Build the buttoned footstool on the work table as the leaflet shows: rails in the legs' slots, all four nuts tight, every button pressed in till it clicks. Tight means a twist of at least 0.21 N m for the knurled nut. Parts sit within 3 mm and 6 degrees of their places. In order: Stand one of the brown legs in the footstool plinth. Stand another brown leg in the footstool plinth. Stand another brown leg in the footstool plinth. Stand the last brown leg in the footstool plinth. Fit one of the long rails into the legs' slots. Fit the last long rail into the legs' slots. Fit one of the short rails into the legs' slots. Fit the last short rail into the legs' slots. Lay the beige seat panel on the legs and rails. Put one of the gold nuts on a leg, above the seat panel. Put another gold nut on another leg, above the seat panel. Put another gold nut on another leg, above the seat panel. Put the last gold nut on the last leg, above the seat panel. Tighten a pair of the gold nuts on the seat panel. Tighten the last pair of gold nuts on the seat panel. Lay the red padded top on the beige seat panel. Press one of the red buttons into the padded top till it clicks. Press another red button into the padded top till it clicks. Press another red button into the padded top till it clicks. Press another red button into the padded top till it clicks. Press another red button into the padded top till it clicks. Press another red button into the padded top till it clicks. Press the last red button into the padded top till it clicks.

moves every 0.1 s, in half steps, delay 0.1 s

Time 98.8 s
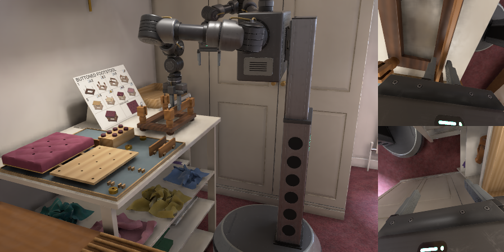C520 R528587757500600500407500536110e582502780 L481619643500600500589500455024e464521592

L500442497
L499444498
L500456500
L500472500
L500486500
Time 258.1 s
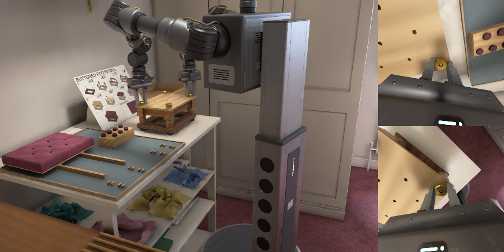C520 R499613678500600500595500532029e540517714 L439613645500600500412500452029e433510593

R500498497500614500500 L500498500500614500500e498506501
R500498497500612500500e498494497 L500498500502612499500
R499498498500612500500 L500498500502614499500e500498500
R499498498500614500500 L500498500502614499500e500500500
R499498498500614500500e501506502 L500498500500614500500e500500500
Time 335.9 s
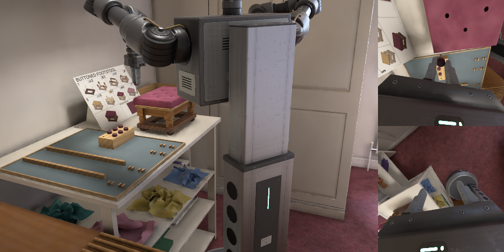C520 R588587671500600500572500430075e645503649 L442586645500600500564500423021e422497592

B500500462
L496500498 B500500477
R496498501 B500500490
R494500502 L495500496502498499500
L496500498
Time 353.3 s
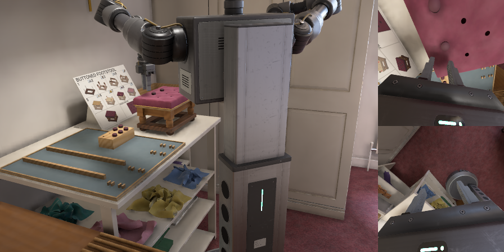C520 R601587666500600500565500424075e653503640 L443598650500600500555500416033e414507596

L438524419
L439532421e438512436
L440540422
L443548425498498501500
L445556429
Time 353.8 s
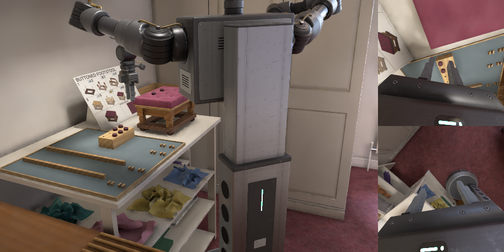C520 R601587666500600500565500424075e653503640 L428605631500600500556500417033e400510582

L449560435
L454560442
L464554452e467548453
L472544464
L481532477500498500500
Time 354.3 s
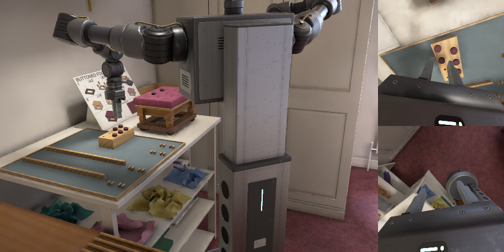C520 R601587666500600500565500424075e653502641 L414621613500600499556500417033e388523567

L491520487
L497508495
hold
hold
hold
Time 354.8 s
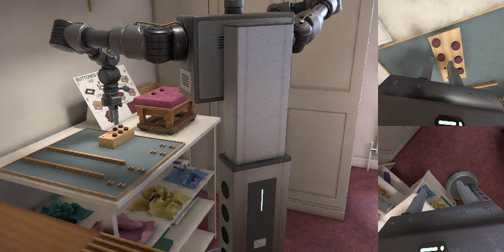C520 R601587666500600500565500424075e653503641 L412625611500600499557500418033e388525565

hold
L500514500
L500526500
L500532497
L500528500
L500518500
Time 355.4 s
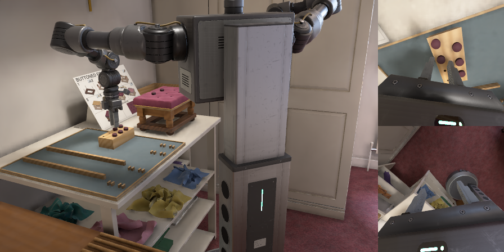C520 R601587666500600500565500424075e653503641 L412630611500600499557499418033e388528566

L500506500502500499479
L502502499
L502502499
L500502500
hold
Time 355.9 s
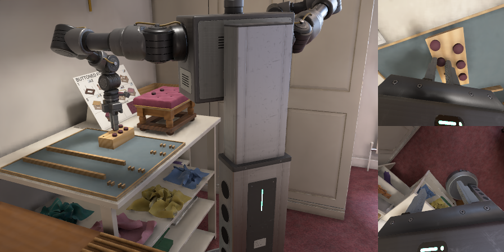C520 R601587666500600500565500424075e653502641 L412632611500600500557500418021e388529566

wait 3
L500488500
L500474500
L500456500
L500446500
L500452500e501466494
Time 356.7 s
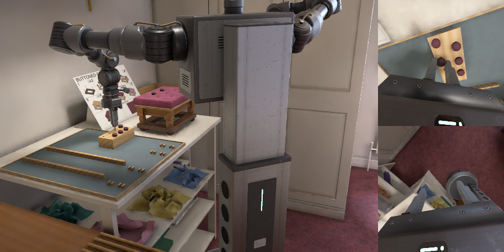C520 R601587666500600500565500424075e653503641 L412625611501600500557500418021e387526564

L500464500
L500482500
L500494500
hold
hold
L503492505
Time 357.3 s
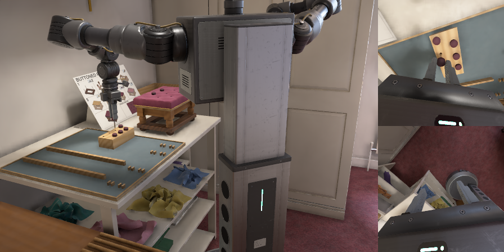C520 R601587666500600500565500424075e653503641 L412619611501600500557500418021e387521563

L510480510500502500500
L518466519500504500500
L528454529500504500500
L539442538498504501500
L549434549498506501500
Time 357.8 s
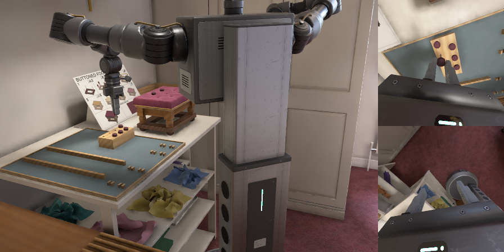C520 R601587666500600500565500424075e653503641 L417611616500600500555500417021e390516569

L554430555500508500500
L557430560500508500500
L561434562500508500500e558440557
L562440564500508500500e568434558
L564448567500508500500e570448558
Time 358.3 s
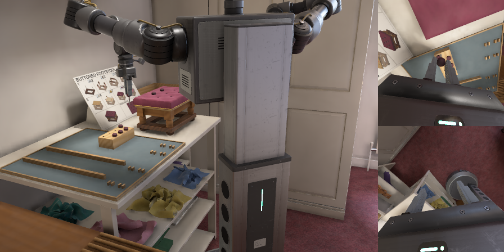C520 R600587666500600500565500424075e653503640 L432593631500600500549500413021e404502583

L568460569500508500500
L572472574500508500500
L573482576500510500500
L574488577502510499500
L575492579502510499500
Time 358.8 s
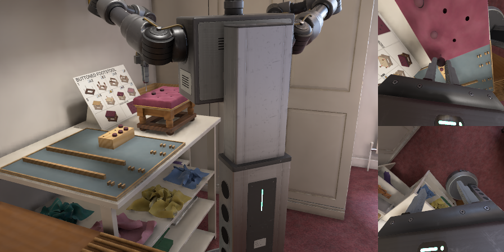C520 R601587666500600500565500424075e653503640 L450585650500600499542499409021e425498600

L577498578500510500500
L576502576501510502500
L572508574503508500500e608516549
L564514567503508500500e605520541
L554516555500508500500
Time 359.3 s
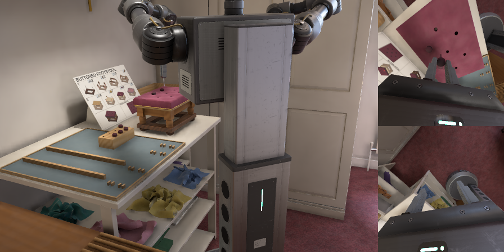C520 R601587666500600500565500424075e653503640 L470585671500600499534499406021e453502614

L540516543500506500500
L525516529
L514512517503502500500
L505504507
hold
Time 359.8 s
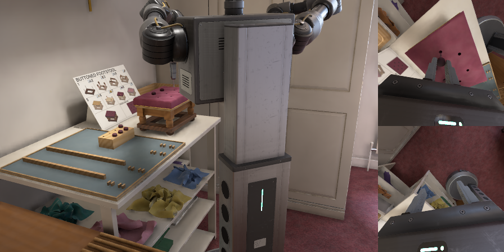C520 R601587666500600500565500424075e653503640 L479589679500600499530500405021e465507618

L500500500
hold
hold
hold
hold
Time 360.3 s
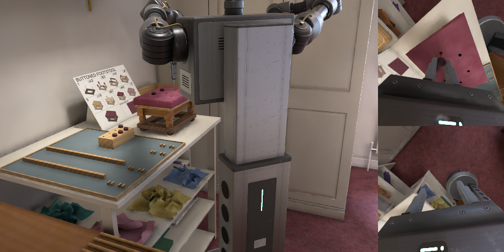C520 R601587666500600500565500424075e653503640 L479589679500600500530500405021e465507618

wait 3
L499510498
L498520497500498500500
L499528498
L498528501
L500538500
